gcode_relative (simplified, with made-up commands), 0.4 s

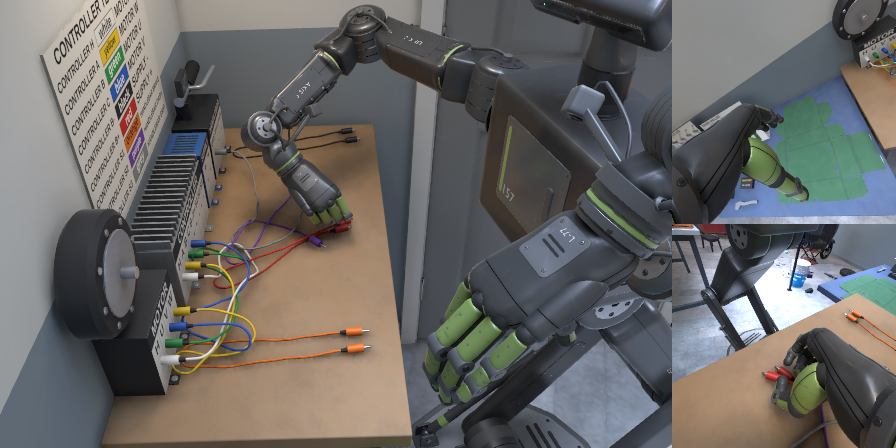R 298 -305 893, -41 -14 -90, -33 95 0, 8, tips 18 31 106, 18 63 108, 7 43 75, -10 40 66, -21 39 60. L 329 333 1232, 0 0 -100, -100 0 0, 96, tips 15 12 123, 21 -106 124, 4 -106 125, -13 -107 122, -28 -104 102. Base. Camera 540 620 1634, -19 -76 -63, -96 26 -2

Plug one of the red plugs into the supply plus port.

T1 G91 G1 X-11.2 Y-6.0 Z-19.4 A0.1 B0.1 C1.6 S7.8
T2 G91 G1 X-0.3 Y-0.2 Z0.1
